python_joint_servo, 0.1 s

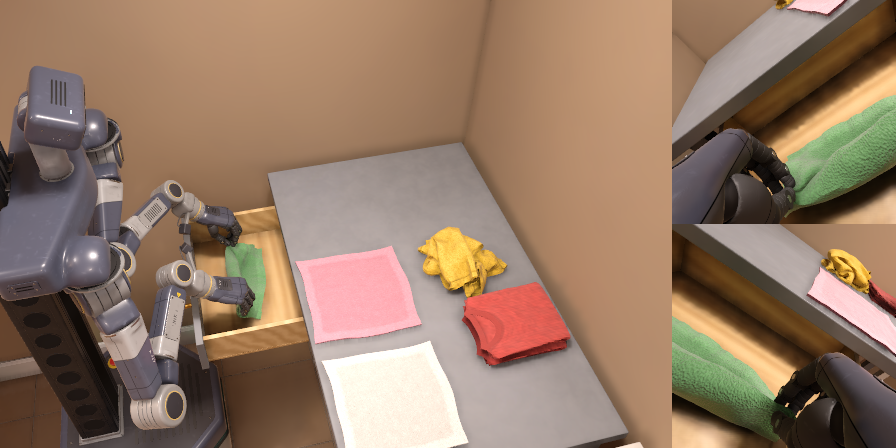R joints 62 31 -124 125 -13 -86 73, 351 -53 753, 11 11 -99, 99 -2 11, 0, tips 17 46 121, 21 61 126, 4 58 125, -13 54 122, -28 56 109. L joints -87 68 134 132 0 -62 -74, 352 161 753, 10 -5 -99, -99 0 -10, 0, tips 16 -47 121, 20 -60 125, 3 -58 124, -13 -54 122, -28 -56 109. Torso joints 481. Base. Camera 345 -1142 2180, 17 66 -73, 97 -24 0
right.servo_j([1.084, 0.549, -2.171, 2.187, -0.234, -1.498, 1.267])
right.gripper.move(0.000)
right.move_thumb(0.017, 0.046, 0.121)
right.move_index(0.021, 0.061, 0.126)
right.move_middle(0.004, 0.058, 0.125)
right.move_ring(-0.013, 0.054, 0.122)
right.move_little(-0.028, 0.056, 0.109)
left.servo_j([-1.527, 1.184, 2.344, 2.302, 0.009, -1.079, -1.298])
left.gripper.move(0.000)
left.move_thumb(0.016, -0.047, 0.121)
left.move_index(0.020, -0.060, 0.125)
left.move_middle(0.003, -0.058, 0.124)
left.move_ring(-0.013, -0.054, 0.122)
left.move_little(-0.028, -0.056, 0.109)
torso.move(0.481)
base.move(0.000, 0.000, 0.000)

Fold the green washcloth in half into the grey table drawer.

right.servo_j([1.079, 0.545, -2.155, 2.186, -0.228, -1.500, 1.255])
right.move_thumb(0.018, 0.066, 0.111)
right.move_index(0.020, 0.043, 0.118)
right.move_middle(0.004, 0.051, 0.122)
right.move_ring(-0.013, 0.053, 0.122)
right.move_little(-0.028, 0.055, 0.109)
left.servo_j([-1.527, 1.185, 2.338, 2.303, 0.008, -1.077, -1.298])
left.move_thumb(0.019, -0.066, 0.111)
left.move_index(0.020, -0.042, 0.118)
left.move_middle(0.004, -0.051, 0.121)
